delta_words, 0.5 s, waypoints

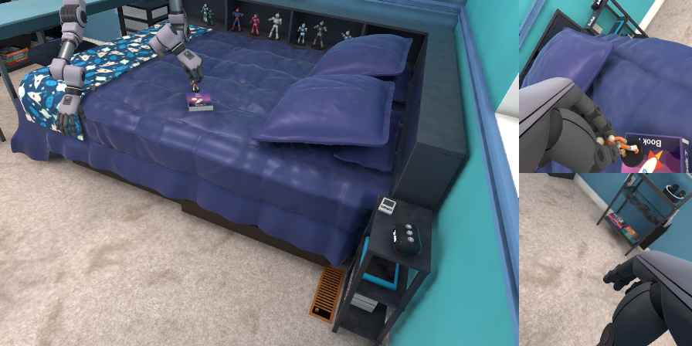R -746 835 1274, 0 100 0, -10 0 -99, 96, tips 15 -12 123, 26 105 124, 5 106 125, -16 106 122, -40 102 103. L -250 669 1466, 18 96 19, -82 4 57, 4, tips 15 -36 123, 21 -54 126, 5 -56 125, -12 -43 56, -28 -40 50. Base. Camera 810, 5 63 77, 100 -7 0

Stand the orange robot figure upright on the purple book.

R away 1 tipaway 0 L right 4 down 60 away 43 tipnear 3 cw 8 tipright 1 close 4t502488496i499510496m500503498r500500500l500500500 B500500500
